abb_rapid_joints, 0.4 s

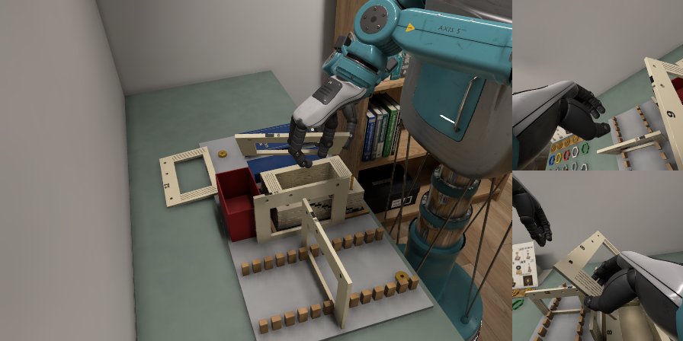R joints 41 16 -63 125 -1 -81 111, 430 69 241, 27 74 -62, 95 -32 3, 28, tips 15 24 124, 24 68 126, 6 68 126. L joints 114 42 -102 106 68 -80 81, 534 198 331, 0 0 -100, -97 -25 -1, 20, tips 15 -29 125, 23 -64 125, 7 -64 125. Torso joints 399. Base. Camera 756 698 748, -18 -75 -64, -96 28 -5
T_ROB_R: MoveAbsJ [41.4,15.5,-63.2,125.3,-0.9,-81.2,110.7], vmax, fine, tool0;
T_ROB_R: g_MoveTo 28.5;
T_ROB_R: Set_thumb [15.0,24.4,124.3];
T_ROB_R: Set_index [24.4,68.0,125.7];
T_ROB_R: Set_middle [6.3,67.8,125.6];
T_ROB_L: MoveAbsJ [113.9,41.5,-101.7,105.7,68.2,-80.4,80.8], vmax, fine, tool0;
T_ROB_L: g_MoveTo 20.1;
T_ROB_L: Set_thumb [15.2,-28.8,124.8];
T_ROB_L: Set_index [23.4,-63.9,125.2];
T_ROB_L: Set_middle [6.7,-63.8,125.4];
Set_torso [399.4];
Set_base [0.0,0.0,0.0];

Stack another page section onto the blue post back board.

T_ROB_R: MoveAbsJ [48.5,17.2,-64.3,129.3,11.7,-95.2,101.0], vmax, fine, tool0;
T_ROB_R: g_MoveTo 13.8;
T_ROB_R: Set_thumb [15.1,44.3,118.6];
T_ROB_R: Set_index [23.0,56.6,122.8];
T_ROB_R: Set_middle [5.6,57.6,121.7];
T_ROB_L: MoveAbsJ [112.3,52.5,-101.8,110.4,68.7,-70.4,63.7], vmax, fine, tool0;
T_ROB_L: Set_thumb [15.3,-28.1,124.8];
T_ROB_L: Set_index [23.3,-63.9,125.2];
T_ROB_L: Set_middle [6.6,-63.9,125.4];
Set_torso [398.1];
